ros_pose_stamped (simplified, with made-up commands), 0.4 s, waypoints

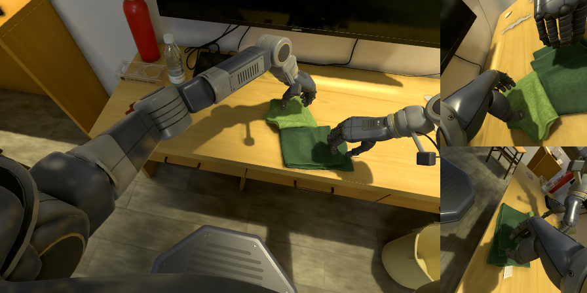R 464 -267 551, 0 0 -100, 14 99 0, 23, tips 15 28 124, 21 66 125, 4 66 125, -12 67 122, -28 68 109. L 612 -129 553, -1 0 -100, -42 91 0, 62, tips 15 -9 125, 21 -85 126, 4 -85 125, -12 -86 122, -28 -88 109. Camera 99 12 1103, 49 10 -87, 20 -98 0
right_pose: {position: {x: 0.4645, y: -0.2672, z: 0.5511}, orientation: {x: 0.069, y: 0.998, z: 0.000, w: 0.000}}
right_gripper: {position: 0.0231}
right_thumb: {thumb_x: 0.0152, thumb_y: 0.0280, thumb_z: 0.1242}
right_index: {index_x: 0.0208, index_y: 0.0658, index_z: 0.1251}
right_middle: {middle_x: 0.0042, middle_y: 0.0663, middle_z: 0.1247}
right_ring: {ring_x: -0.0123, ring_y: 0.0665, ring_z: 0.1217}
right_little: {little_x: -0.0278, little_y: 0.0683, little_z: 0.1094}
left_pose: {position: {x: 0.6123, y: -0.1288, z: 0.5527}, orientation: {x: 0.216, y: -0.976, z: 0.001, w: 0.003}}
left_gripper: {position: 0.0616}
left_thumb: {thumb_x: 0.0148, thumb_y: -0.0087, thumb_z: 0.1248}
left_index: {index_x: 0.0210, index_y: -0.0853, index_z: 0.1258}
left_middle: {middle_x: 0.0042, middle_y: -0.0853, middle_z: 0.1252}
left_ring: {ring_x: -0.0122, ring_y: -0.0861, ring_z: 0.1215}
left_little: {little_x: -0.0279, little_y: -0.0884, little_z: 0.1090}

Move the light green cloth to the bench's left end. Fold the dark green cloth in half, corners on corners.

right_pose: {position: {x: 0.4649, y: -0.2668, z: 0.5403}, orientation: {x: 0.069, y: 0.998, z: 0.000, w: 0.000}}
right_gripper: {position: 0.0236}
right_thumb: {thumb_x: 0.0153, thumb_y: 0.0276, thumb_z: 0.1243}
right_index: {index_x: 0.0208, index_y: 0.0663, index_z: 0.1251}
right_middle: {middle_x: 0.0042, middle_y: 0.0664, middle_z: 0.1247}
right_ring: {ring_x: -0.0123, ring_y: 0.0664, ring_z: 0.1217}
right_little: {little_x: -0.0277, little_y: 0.0687, little_z: 0.1093}
left_pose: {position: {x: 0.6109, y: -0.1269, z: 0.5423}, orientation: {x: 0.216, y: -0.976, z: 0.001, w: 0.003}}
left_gripper: {position: 0.0618}
left_thumb: {thumb_x: 0.0149, thumb_y: -0.0083, thumb_z: 0.1248}
left_index: {index_x: 0.0209, index_y: -0.0855, index_z: 0.1258}
left_middle: {middle_x: 0.0042, middle_y: -0.0851, middle_z: 0.1252}
left_ring: {ring_x: -0.0122, ring_y: -0.0859, ring_z: 0.1215}
left_little: {little_x: -0.0280, little_y: -0.0884, little_z: 0.1089}
